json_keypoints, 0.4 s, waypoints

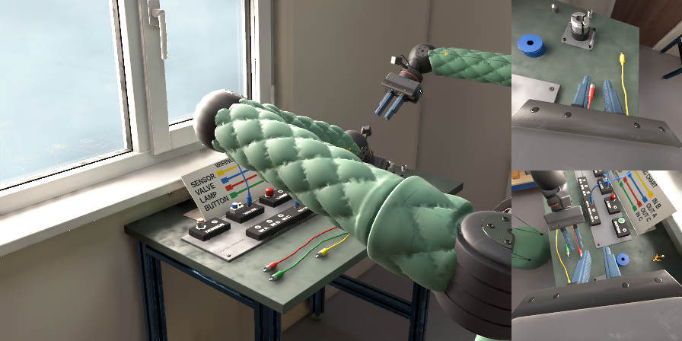R 826 -401 235, 6 71 -70, 98 8 16, 24. L 756 -313 75, 17 -75 -64, -97 -23 0, 24. Camera -236 844 666, 76 -55 -35, -59 -80 -2
{"right": {"points": [819.5, -486.2, 319.3, 805.0, -402.6, 231.7, 847.9, -399.1, 238.8]}, "left": {"points": [735.6, -223.4, 152.4, 734.9, -317.9, 75.4, 777.4, -308.0, 75.2]}}

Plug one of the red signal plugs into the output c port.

{"right": {"points": [818.3, -491.7, 313.2, 804.8, -399.1, 235.0, 848.3, -402.6, 235.5]}, "left": {"points": [736.2, -226.0, 140.3, 735.3, -320.6, 63.4, 777.8, -310.8, 63.2]}}
